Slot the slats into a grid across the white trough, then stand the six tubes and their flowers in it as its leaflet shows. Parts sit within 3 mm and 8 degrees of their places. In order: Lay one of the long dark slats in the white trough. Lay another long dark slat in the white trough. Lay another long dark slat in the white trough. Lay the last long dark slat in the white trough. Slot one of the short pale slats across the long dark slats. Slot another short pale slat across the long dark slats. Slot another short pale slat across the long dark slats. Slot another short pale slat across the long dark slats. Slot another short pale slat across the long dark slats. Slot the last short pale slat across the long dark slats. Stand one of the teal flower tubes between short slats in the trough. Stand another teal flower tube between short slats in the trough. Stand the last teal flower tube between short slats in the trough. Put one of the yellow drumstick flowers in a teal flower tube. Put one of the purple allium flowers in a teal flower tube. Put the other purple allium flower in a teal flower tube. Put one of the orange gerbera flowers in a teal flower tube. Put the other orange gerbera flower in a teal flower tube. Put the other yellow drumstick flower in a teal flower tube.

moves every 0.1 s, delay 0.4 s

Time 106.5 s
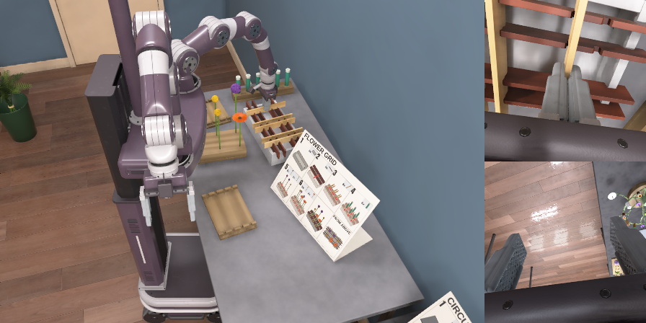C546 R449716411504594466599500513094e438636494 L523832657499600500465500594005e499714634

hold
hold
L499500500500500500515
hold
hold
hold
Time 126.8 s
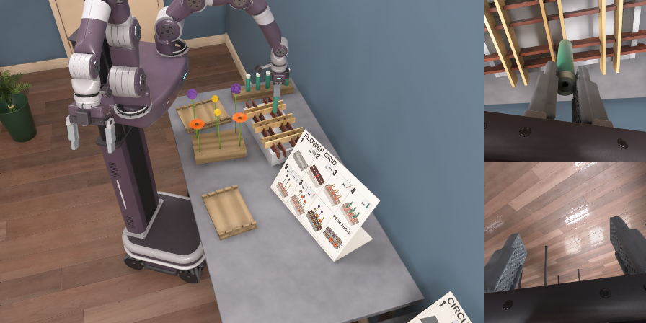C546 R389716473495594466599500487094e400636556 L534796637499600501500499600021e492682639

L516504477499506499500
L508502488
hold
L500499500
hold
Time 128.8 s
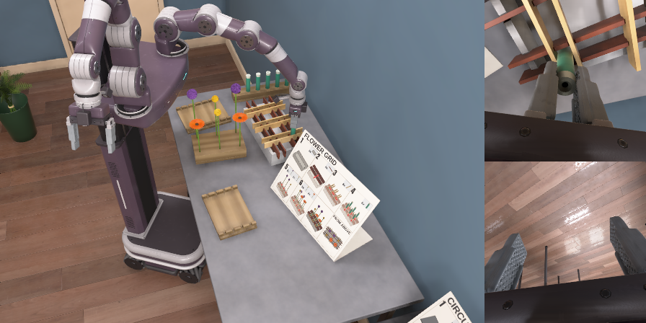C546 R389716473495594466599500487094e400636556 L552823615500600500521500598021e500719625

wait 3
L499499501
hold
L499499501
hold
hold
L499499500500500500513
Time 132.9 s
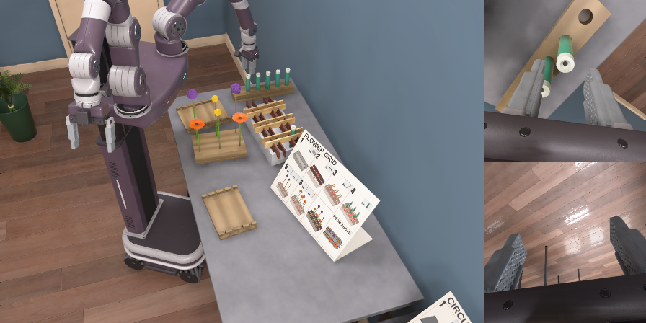C546 R388716474495594466599500486094e400636556 L503816712500600500434501575045e479697689

L500499499
hold
L500499499
L500499499
hold
L500501499500500500491
L499510499
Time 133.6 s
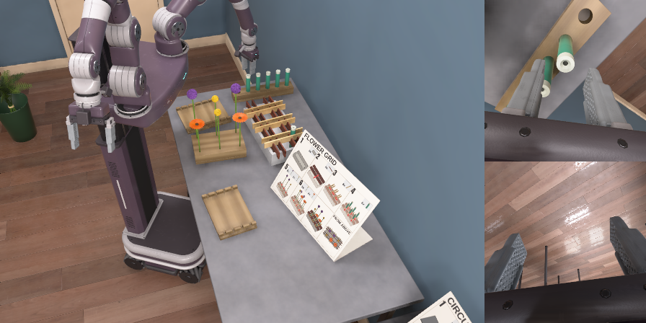C546 R388716474495594466599500487094e400636556 L503816712500600500434500575045e479697689

L498518499
L498521499
L499520500
L500513500
L500505499
hold
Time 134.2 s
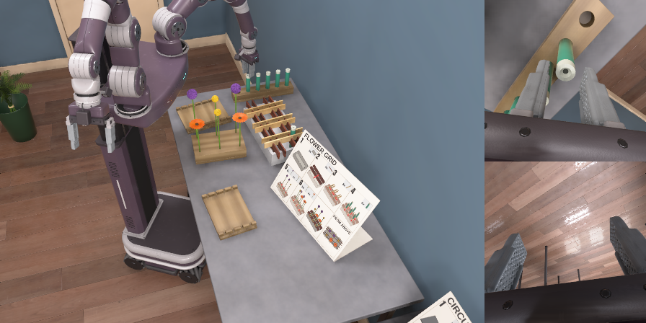C546 R388716474495594466599500487094e400636556 L503823711500600500434500575036e480703690

hold
L499499499500500500475
hold
hold
hold
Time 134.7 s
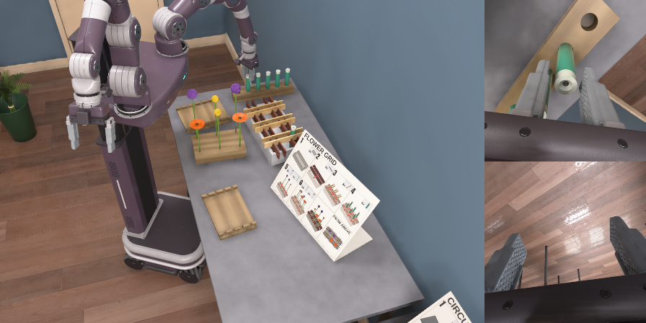C546 R388716474495594466599500486094e400636556 L503826712500600500434500575036e480707690

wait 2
L500488500
L500476498
L501468490500502500500
L503464480500505500500
L506468467499508500500
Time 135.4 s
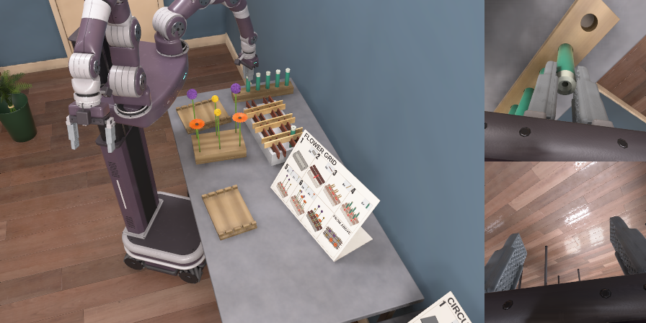C546 R388716474495594466599500486094e400636556 L503826711500600500434500575021e480705690

L508474458499511501500
L509478454499513501500
L509480453499514500500
L509482452499514500500
L510483452499514500500
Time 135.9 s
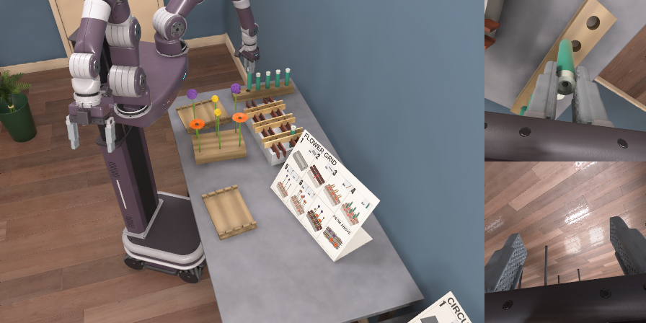C546 R388716474495594466599500486094e400636556 L505811703501600501439500580021e480691684

L510483452499515500500
L511484452499516500500
L512487451499516500500
L512489451499515500500
L513492451499515500500
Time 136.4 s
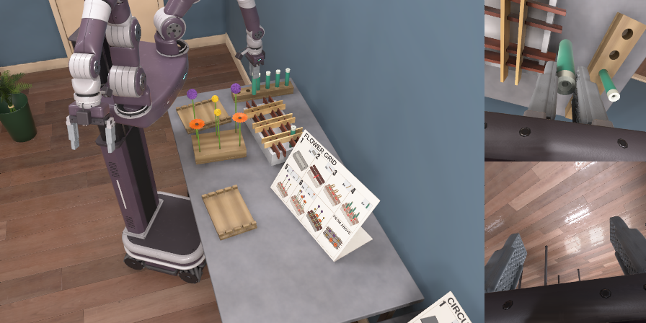C546 R388716474495594466599500486094e400636556 L510800678500600501462500592021e483679666

L514495451499516500500
L514499451499516500500
L515503451499515500500
L515506451499514500500
L515508451500513500500
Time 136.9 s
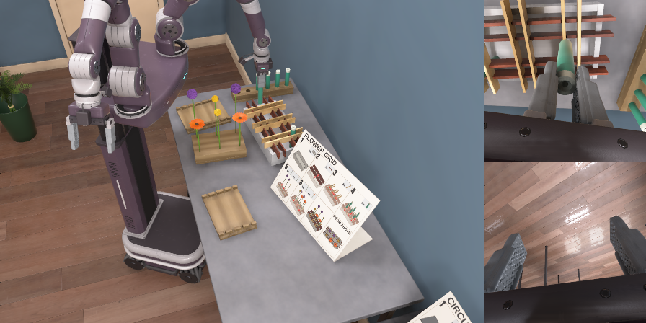C546 R388716473495594466599500486094e400636556 L518793648501600501493499600021e486674644

L515508452500513500500
L514507455499512500500
L512506464498509499500
L509505475499506499500
L504502487
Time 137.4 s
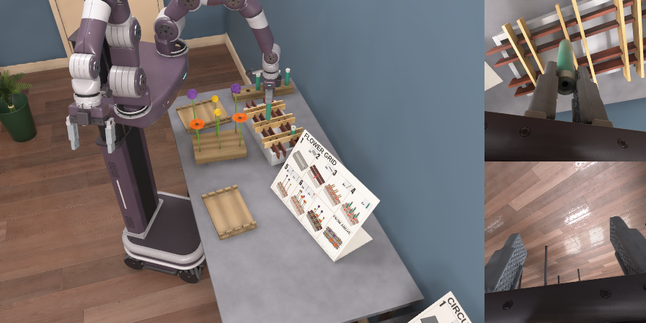C546 R389716473495594466599500487094e400636556 L526796621500600501520499598021e489681626

hold
hold
hold
hold
hold
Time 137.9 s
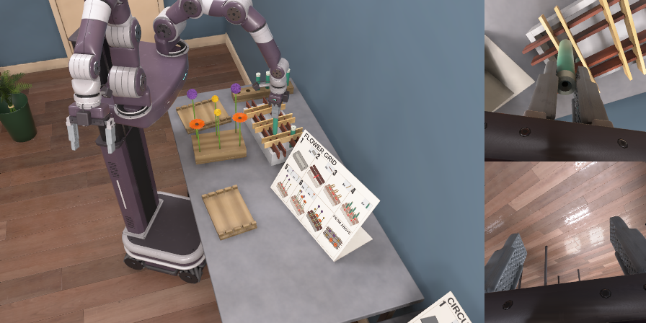C546 R389716473495594466599500487094e400636556 L531798607500600501531499595021e490686619

L499500501
hold
hold
hold
L500504500
L500510500499500501500
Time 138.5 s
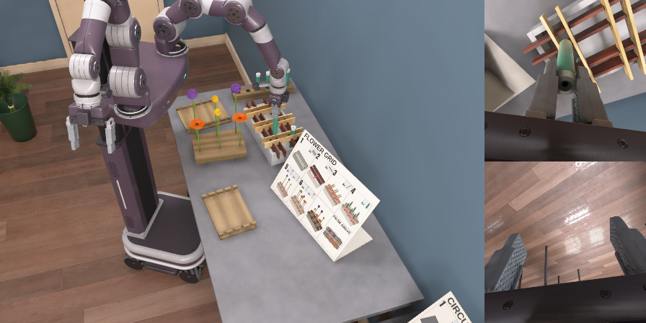C546 R389716473495594466599500486094e400636556 L531799607500600500531499595021e490686619

L499512500
L499512500
L499513500
L499516500
L499525501
L499533501
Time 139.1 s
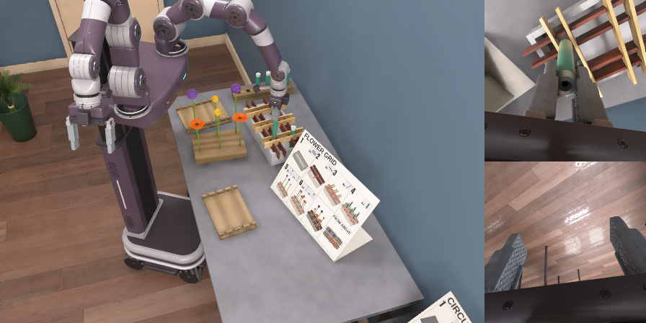C546 R389716473495594466599500487094e400636556 L531803607499600500531501595021e492691619

L500534500
L500531500
L499524501
L498516501
L499507501
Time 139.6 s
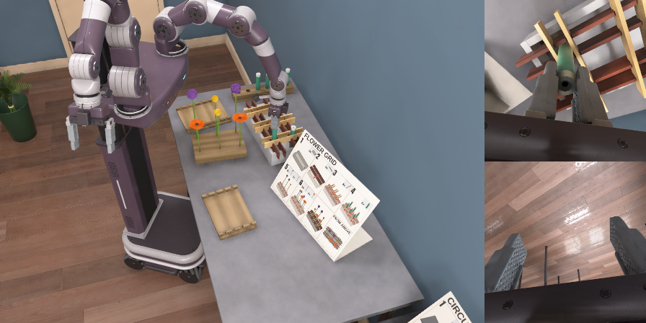C546 R388716473495594466599500487094e400636556 L531815606499600500531501595021e494700618

hold
hold
hold
L499499500500500500513
hold
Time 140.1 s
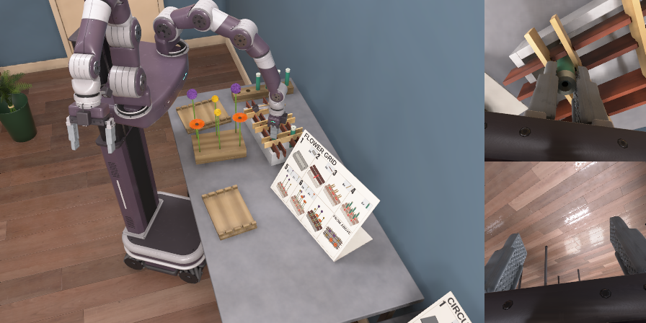C546 R389716473495594466599500487094e400636556 L531827606499600500531501595021e496711618

hold
hold
L499493501
L499481501
L498470508500497500500
L496464521500493500500
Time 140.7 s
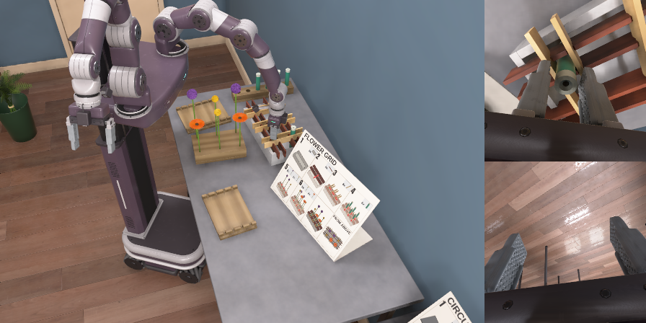C546 R389716473495594466599500486094e400636556 L531827606499600500531501595034e496711618

L494468536500489500511
L492479547500488500500
L492488552500487501500
L492494554501486501500
L491498555501485501500
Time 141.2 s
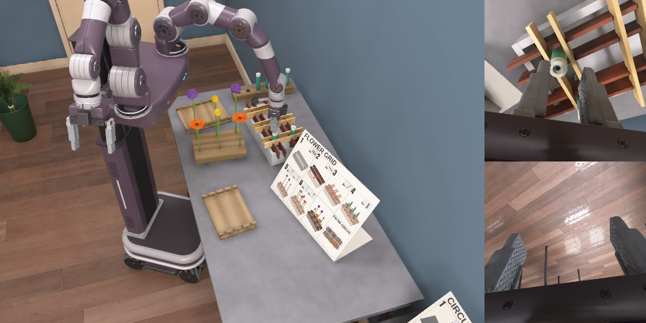C546 R389716473495594466599500487094e400636556 L530815610500600499527501596034e494699621

L491500555501485500500
L491501555501485500500
L491503555501484500500
L490504555500484500500
L491504555500484500500
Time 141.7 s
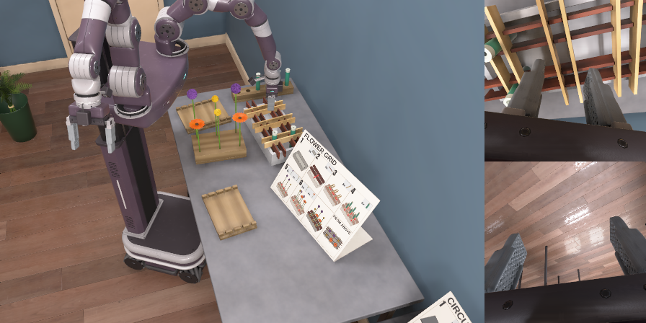C546 R389716473495594466599500487094e400636556 L526809641500600499499501600045e494690643

L492504555501485500500
L491505554501485500500
L491505554501485500500
L491505554501486500500
L491505554501487500500
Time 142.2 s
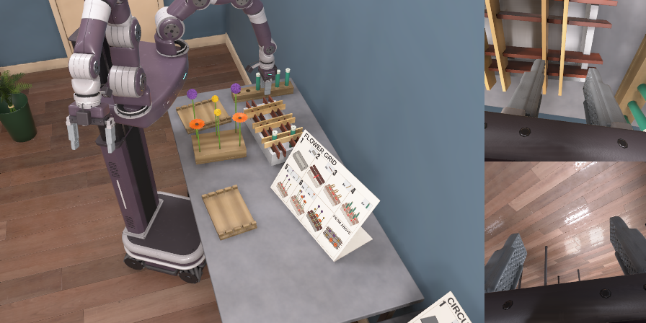C546 R389716473495594466599500487094e400636556 L522811671500600498470502595045e491692664

L492506554501488500500
L493505547501489500500
L494503536502492500500
L496502523502496500500
L498500509501498500500
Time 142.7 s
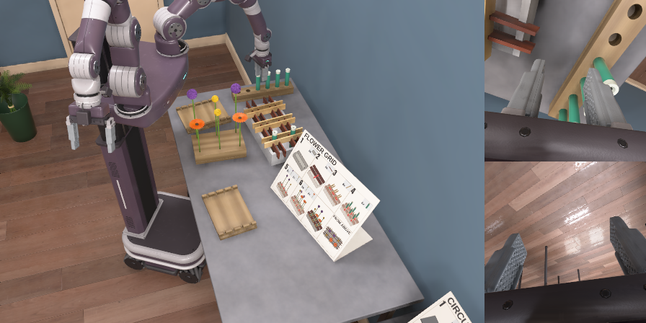C546 R389716474495594466599500487094e400636556 L518814701500600498446502584045e485699683

hold
hold
hold
hold
hold
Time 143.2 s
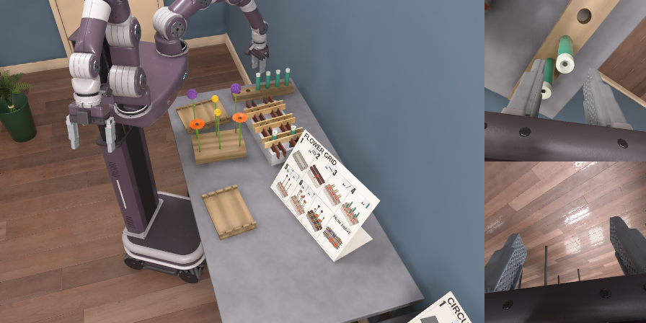C546 R388716474495594466599500486094e400636556 L516816715500600499438501578045e483703688

hold
L500499499
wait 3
L499510499500500500491
L498520499
L498523499
L499520500
